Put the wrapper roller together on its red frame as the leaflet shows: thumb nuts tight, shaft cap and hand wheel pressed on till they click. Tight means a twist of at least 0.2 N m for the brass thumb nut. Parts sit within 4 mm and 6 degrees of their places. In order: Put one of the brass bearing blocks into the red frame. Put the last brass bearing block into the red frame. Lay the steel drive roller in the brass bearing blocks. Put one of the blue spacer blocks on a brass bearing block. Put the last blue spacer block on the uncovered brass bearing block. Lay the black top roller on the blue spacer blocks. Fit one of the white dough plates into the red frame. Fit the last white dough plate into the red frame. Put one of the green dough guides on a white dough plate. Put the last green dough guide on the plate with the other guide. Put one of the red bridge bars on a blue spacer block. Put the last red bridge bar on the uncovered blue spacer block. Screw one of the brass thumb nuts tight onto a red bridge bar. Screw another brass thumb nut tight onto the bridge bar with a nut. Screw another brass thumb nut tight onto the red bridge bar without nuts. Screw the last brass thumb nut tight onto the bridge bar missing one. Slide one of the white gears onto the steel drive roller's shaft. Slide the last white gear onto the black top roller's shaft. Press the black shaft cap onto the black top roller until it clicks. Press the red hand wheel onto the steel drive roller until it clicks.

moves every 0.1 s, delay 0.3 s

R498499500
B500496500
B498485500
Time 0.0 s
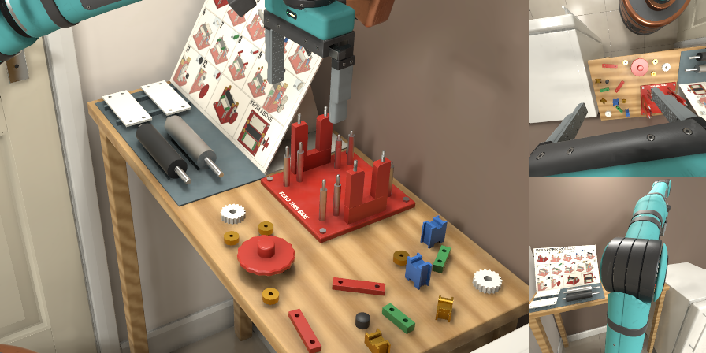C535 R512618462500600500440500580110

B496470500
R500499498 B495456500
B494446499
B493440499
B492437500
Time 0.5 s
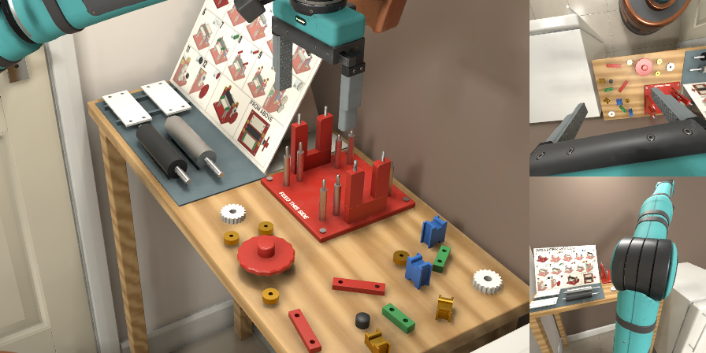C535 R517618452500600500440500580110

B493439500
B494445499
B495455499
B496468500
B498484500
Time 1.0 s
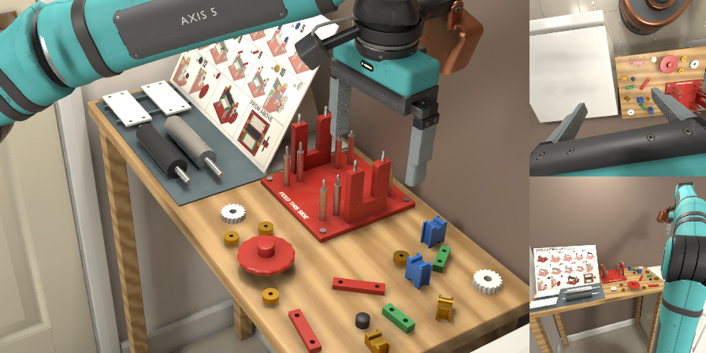C535 R533618425500600500440500580110

hold
hold
hold
hold
hold
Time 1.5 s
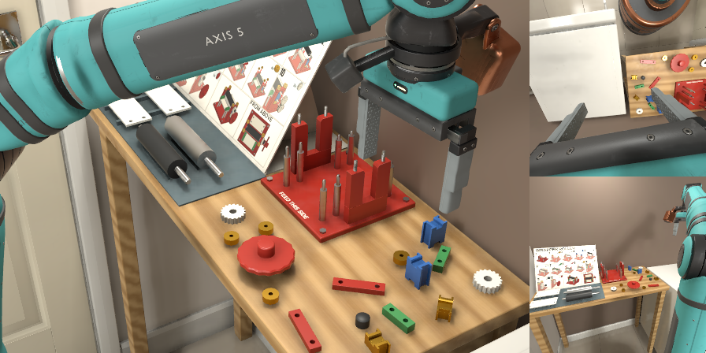C535 R537618419500600500440500580110

hold
R503503507501497499494
R509509515502494498484
R516525525503489497500
R520540531503486496490
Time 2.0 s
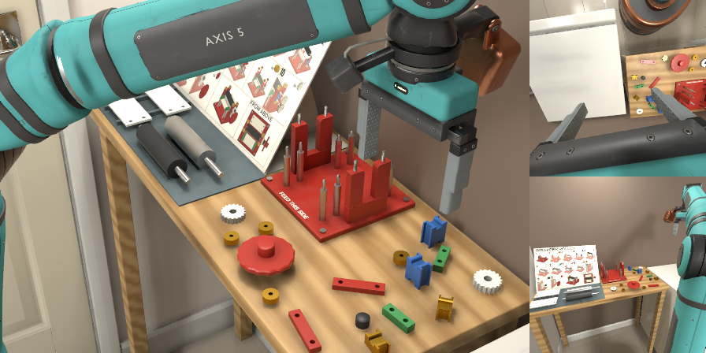C535 R537618418500600500440500580108

R523552535504485495500
R524557537504484495490
R524558538505484495500
R524559538505484496490
R524559538505484496500
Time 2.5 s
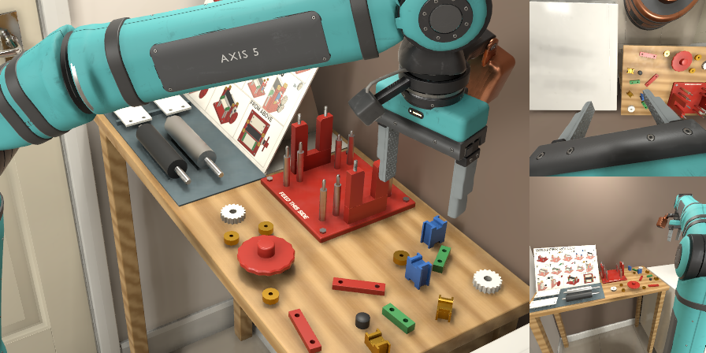C535 R545633430504600505427500568074

R524559538506484496491
R524559539506483496500
R524559538506484496490
R523559538506484497500
R522560536506485497495
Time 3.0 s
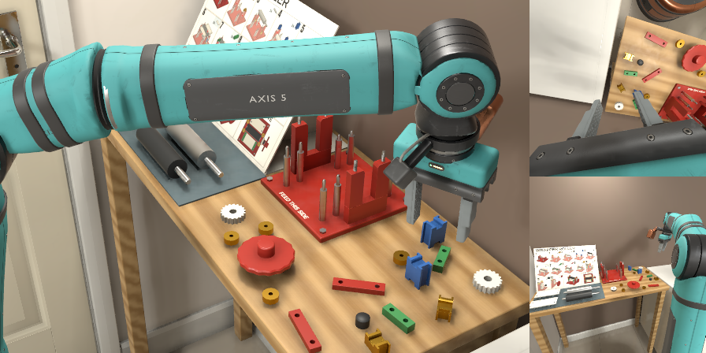C535 R555657445507599513414500550055

R520562532505486497500
R516564526504489498500
R510558518503492498500
R505549510
R501531505
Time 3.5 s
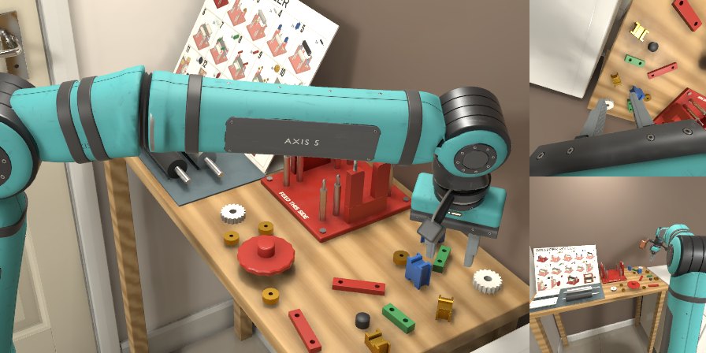C535 R564682459507598521405500532040

hold
hold
hold
R499499500
hold
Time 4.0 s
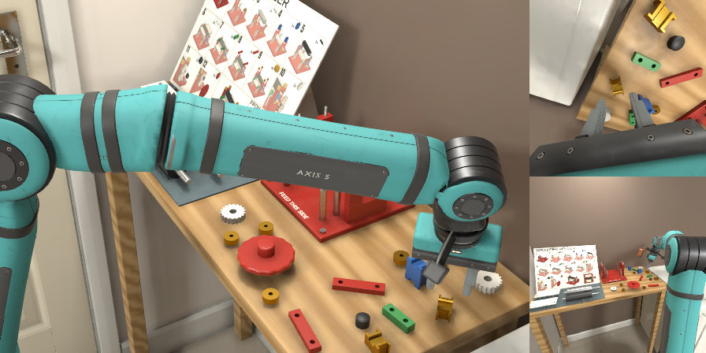C535 R566695461507597523404500528040

hold
hold
R498497500
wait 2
R498510501500499500500
R498522501
R498528501
R498526501
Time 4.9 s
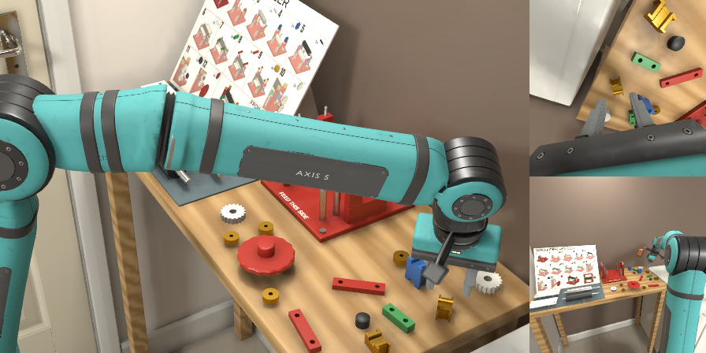C535 R566695461507597523404500528040

R498516501
hold
R499502500
hold
R499499500500500500470
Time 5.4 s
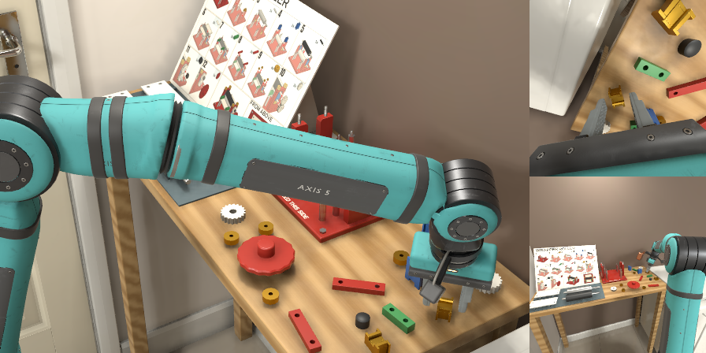C535 R566704462507597523404500527040

hold
hold
hold
hold
hold
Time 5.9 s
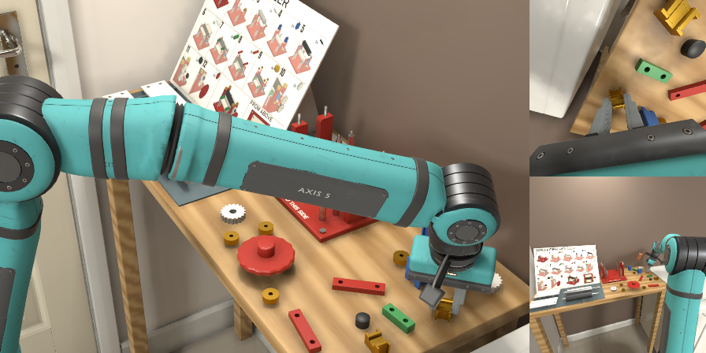C535 R566705461507597523404500527021

R498485501
R496471501500502500500
R489453504500509500500
R481443508500516500500
R475438514500521500500
R472438520500523500500
R472441527500523500500
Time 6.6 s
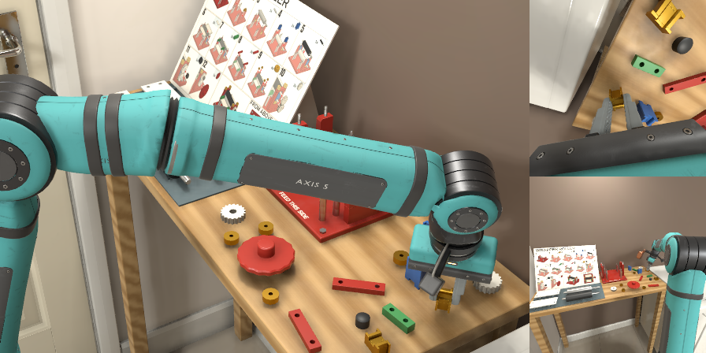C535 R564696462507597523405500532020

R473445535500522500500
R473450542500520500500
R474454548501519499500
R475457551501518499500
R475458552501518500500
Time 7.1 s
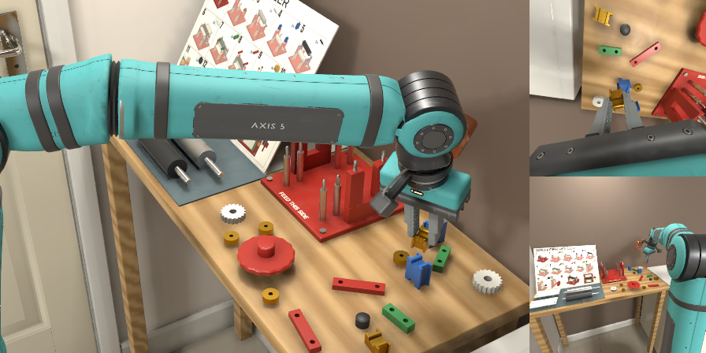C535 R554673471514597519419500559020

R476458553500518500500
R477460554500518500500
R480469557500516500500
R484481560500514500500
R493505556
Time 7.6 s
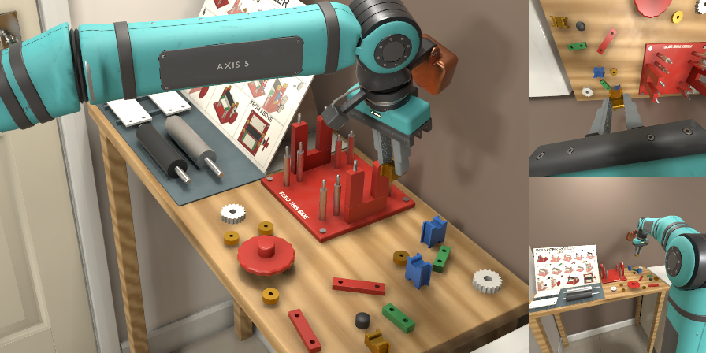C535 R545657491518597515437500577020

R499528549501505500500
R503549534
R502557521
R500553509
R499543503
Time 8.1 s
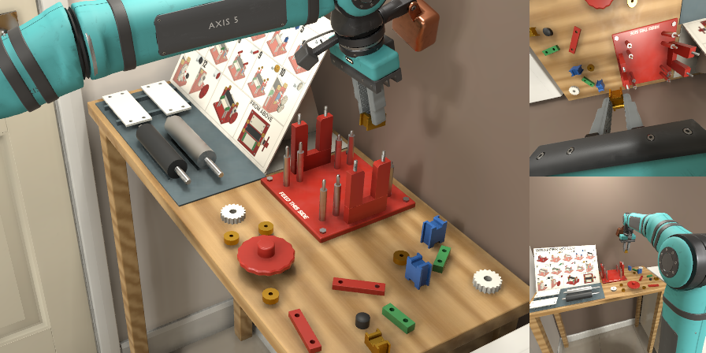C535 R541656513520597512449500586020

R499526500
R499512500
hold
hold
hold
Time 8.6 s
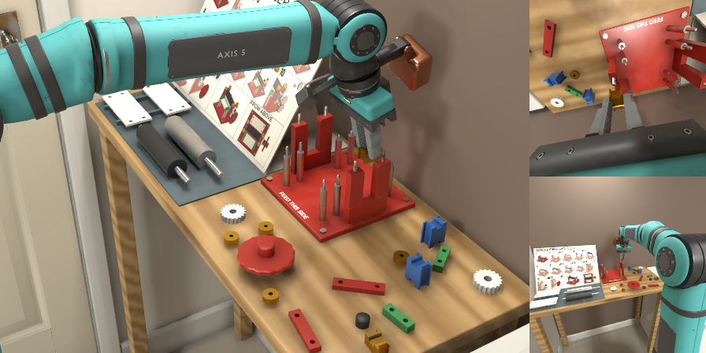C535 R541674517520597513449499586020

R499500500
R500502500499500500500
R500504501
R500506501
R499506500
R499507500
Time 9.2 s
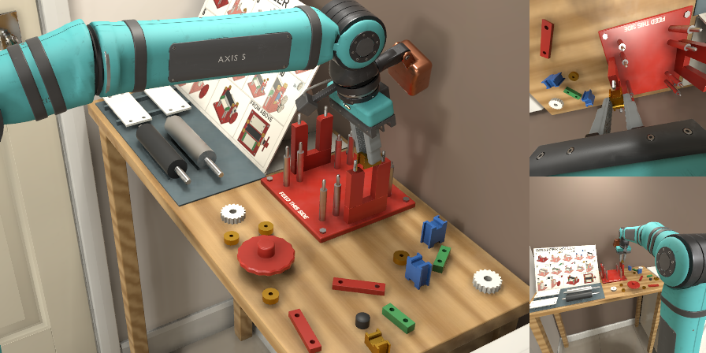C535 R542675517520597512449500586020

R499506499
R499507500
R499506500
R499506500
R499506500
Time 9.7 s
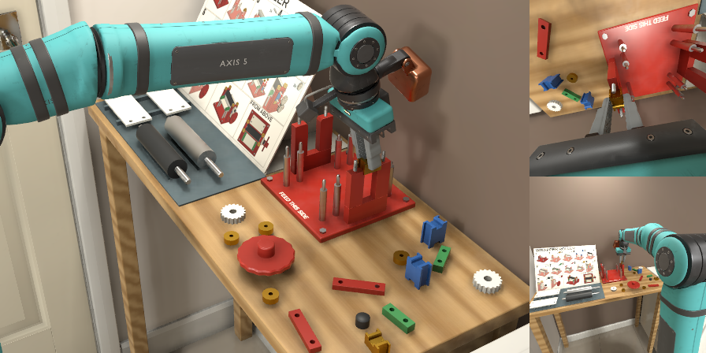C535 R542679517520597512449500586020

R499506500
R499506499
R498506499
R498507499
R498507500
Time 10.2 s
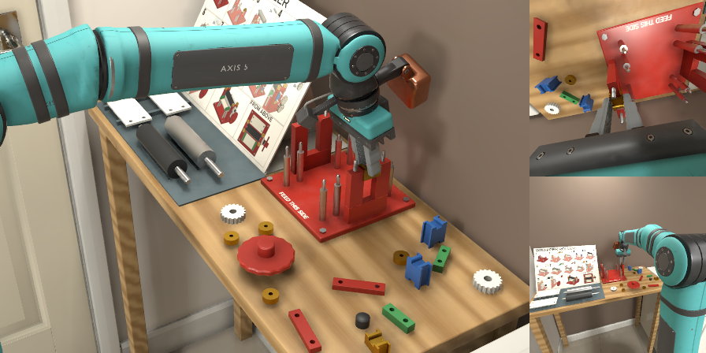C535 R542681517520597512449500586020

R499506500
R499506500
R499506500
R499506500
R499506500
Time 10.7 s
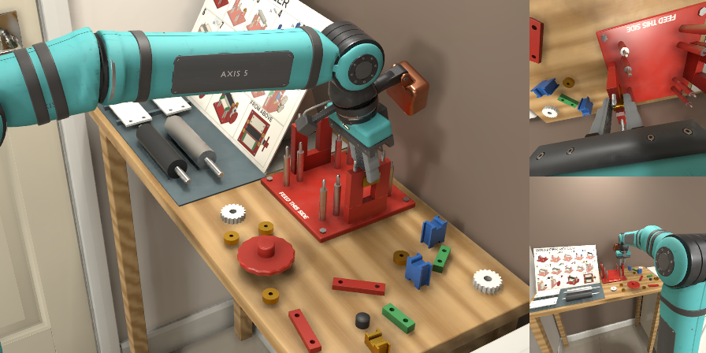C535 R542685517520597512449500586020

R499506500
R499507499
R499507499
R499506499
R499506500
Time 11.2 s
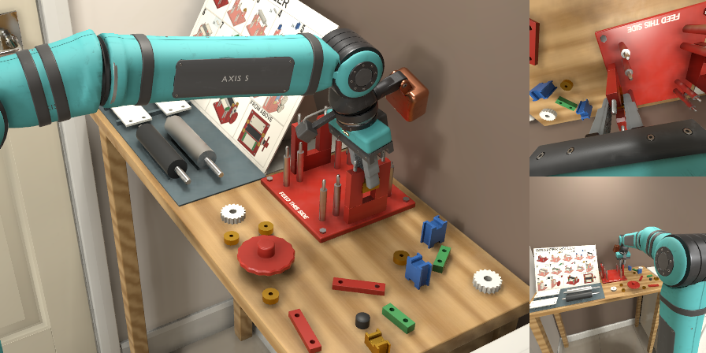C535 R542688517520597512449500586020

R499506500
R499507500
R499506500
R499506500
R499505500
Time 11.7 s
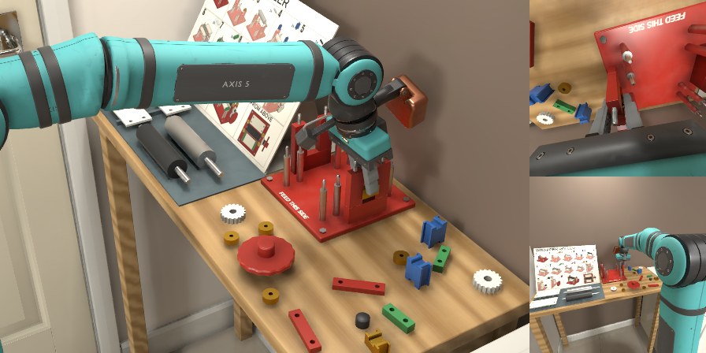C535 R542691517520597512449500586020

hold
R499501500500500499510
R499499500500500499505
hold
hold
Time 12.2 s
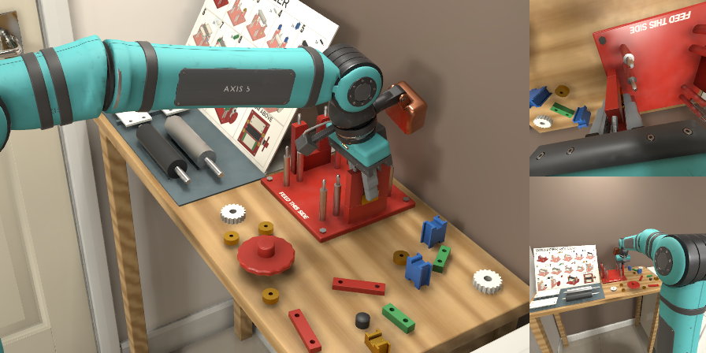C535 R542693517520597512449500586027

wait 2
R499486499
R499471500
R499452500
R498439499
R498432496500497501500
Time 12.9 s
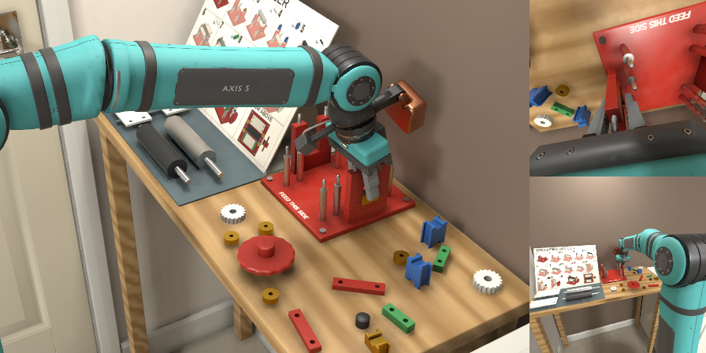C535 R542690517521597512449501586025

R498432489499494502503
R496448475497485505500
R495469459494476507500
R494494447492469509500
R494511441490466510503
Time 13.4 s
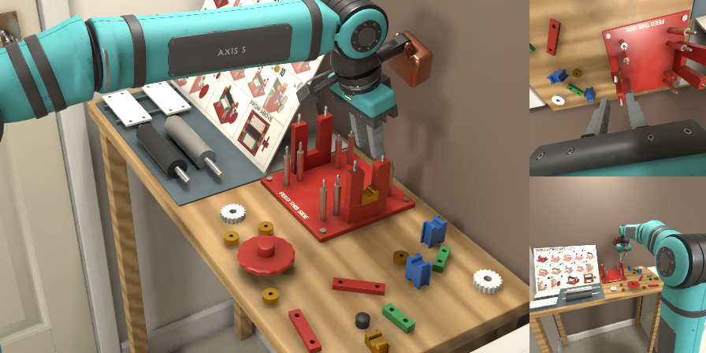C535 R541666514519598512444500583028

R494522439489465509500
R494526438488465508500
R494528437488465507500
R495528437487465506503
R496528437486465505500
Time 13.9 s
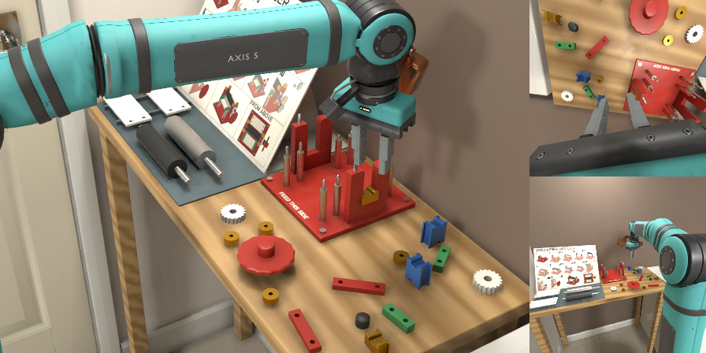C535 R540669492504600504414501551031

R496527436486465503500
R497527437486465502500
R497527436486465500504
R498527437485465499500
R499527440486466498500
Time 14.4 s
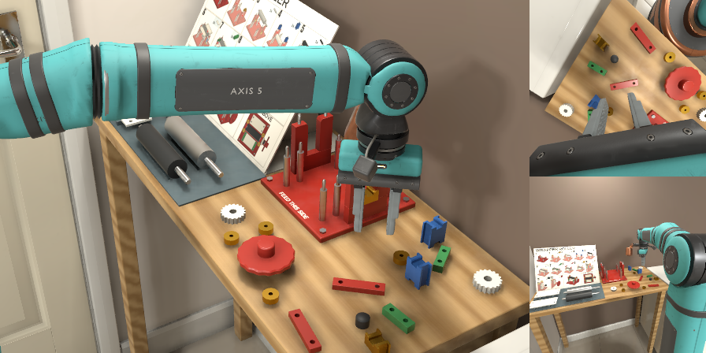C535 R539680468500599487400500505034

R499528451488472498500
R499528465492480498500
R499521480495488498500
R499512491
hold
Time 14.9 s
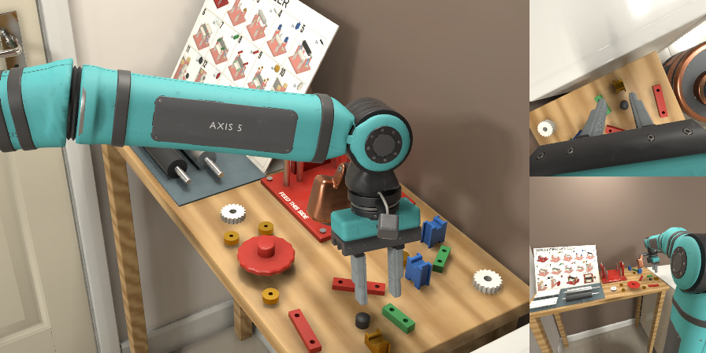C535 R539691446510596473407500464038

hold
hold
R499512500
R500523500500499500500
R500530501
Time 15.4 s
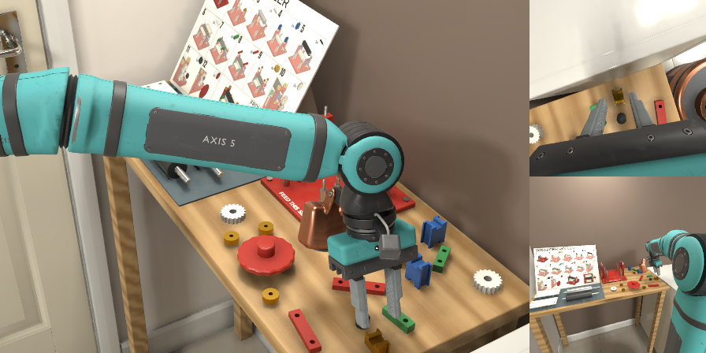C535 R539694444512595472409500459038

R499527501
R499517501
hold
R499502500
hold
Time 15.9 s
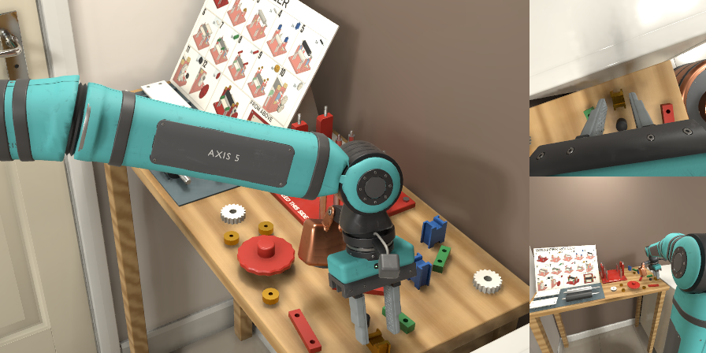C535 R539704444512595472409500459038

R499499500500500500471
hold
hold
hold
hold
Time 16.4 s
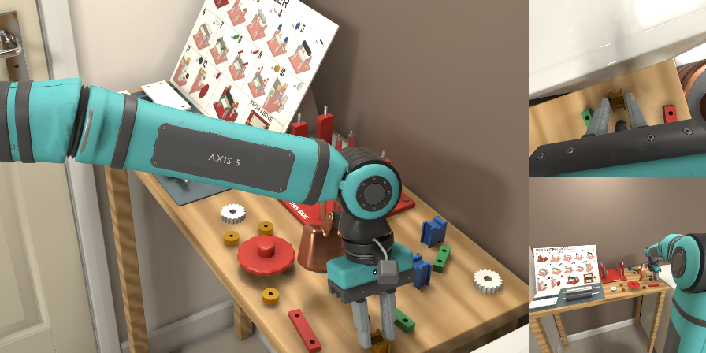C535 R539704444512595472409500459020

hold
R498485503500499499500
R497472508500496499500
R495461525500489499500
R492459543500481500500
R490462557500475500500
R489463564500472500500
R489465565500471500500
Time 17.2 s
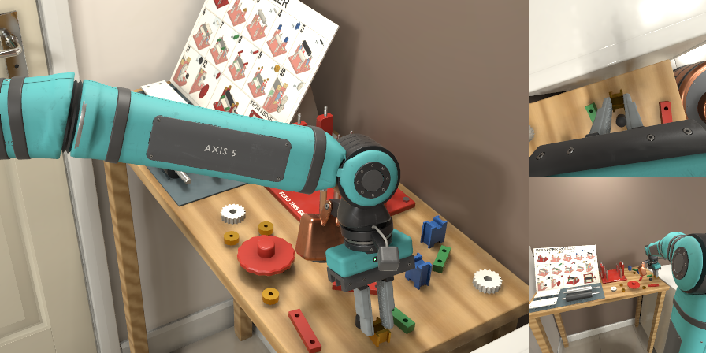C535 R538697448515595473412500453020

R489465566500471500500
R489464567501471500500
R488464567501471500500
R488464567501471500500
R488465567500470500500
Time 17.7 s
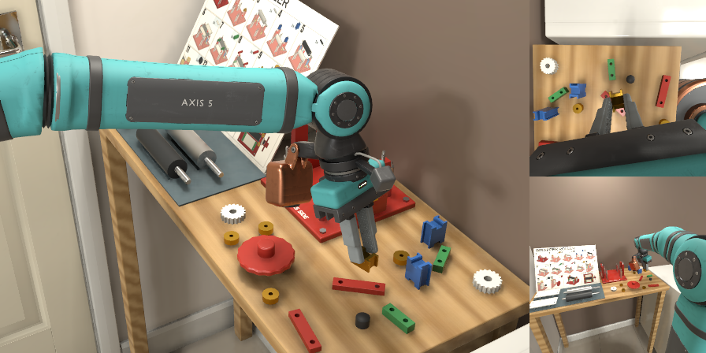C535 R535683473524595479435500424020

R488465567500470500500
R488465568500470500500
R488465568501471500500
R488465567501471500500
R487465567501471500500
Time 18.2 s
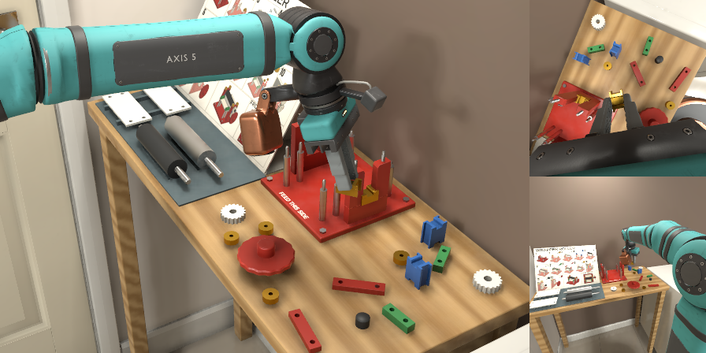C535 R530669499530595490470499405020

R487465567500471500500
R487465568500470500500
R487467568500470500500
R487473568501470500500
R487485566501471500500
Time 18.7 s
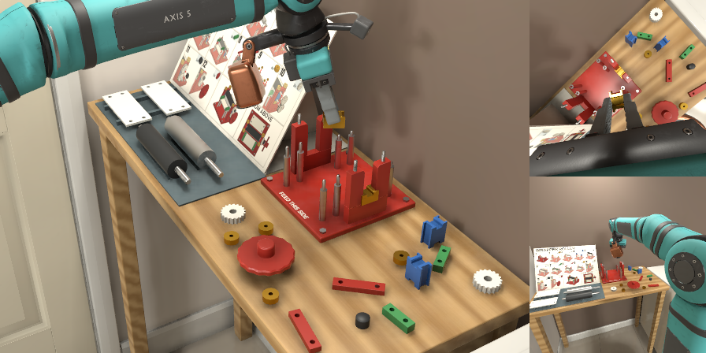C535 R525656525531595502509499400020

R489512554501476500500
R492538537501483500500
R496558520
R498564508
R499557501
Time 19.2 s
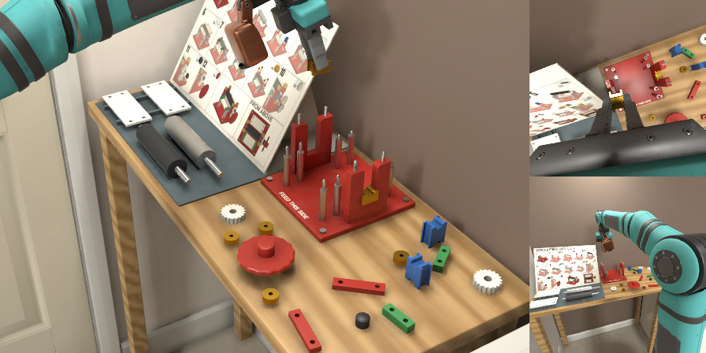C535 R521651550528595513546499411020

R499544499
R499527498
R499513499
hold
hold
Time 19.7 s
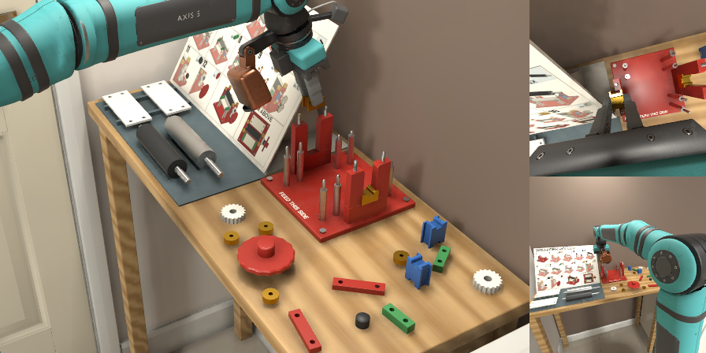C535 R520672554527595516550500414020

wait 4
R500498499
hold
hold
R499500498
R499502498
R498504498
R499505499
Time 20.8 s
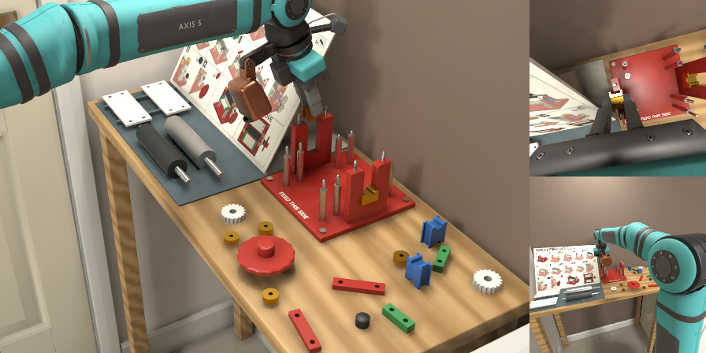C535 R520675554527595516550500414020

R499506499
R499506499
R499507499
R499507499
R499507499
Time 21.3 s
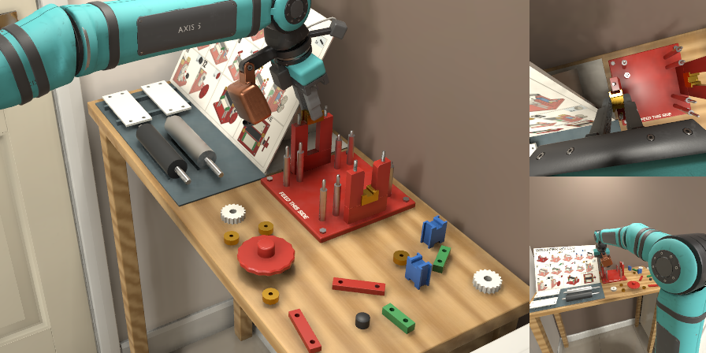C535 R520677554527595516550500414020

R500506499
R500506499
R500506499
R499506499
R499506499
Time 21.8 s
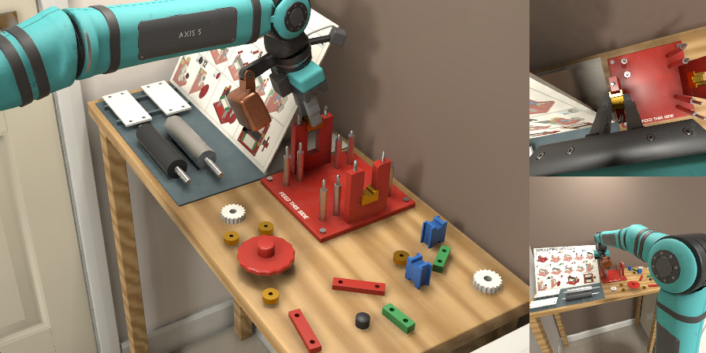C535 R520680553527595516550500414020

R499506499
R499506499
R499507499
R499506499
R500506499
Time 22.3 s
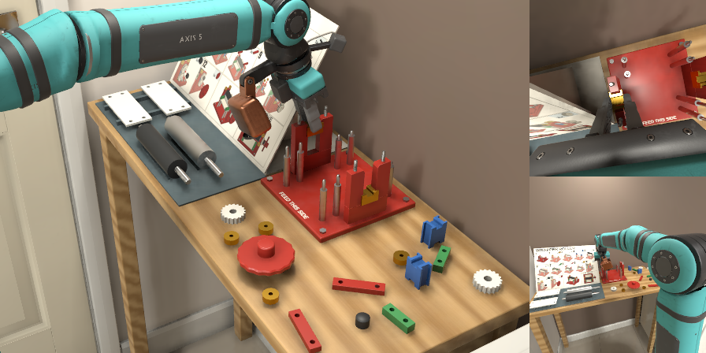C535 R520683553527595516550500414020

R500506500
R500507499
R499507499
R499506499
R499506499
